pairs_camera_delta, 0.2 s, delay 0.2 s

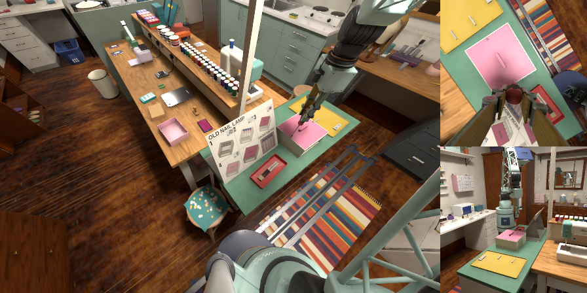R 404 -153 696, 0 56 83, -10 83 -56, 31. Base. Camera 1565, 0 -55 -84

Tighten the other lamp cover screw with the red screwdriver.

position x=+2 y=+0 z=+2 rotation rx=+0.7 ry=+21.8 rz=+33.1 grip=-31 | base forward=+0 left=+0 turn_left=+0.0
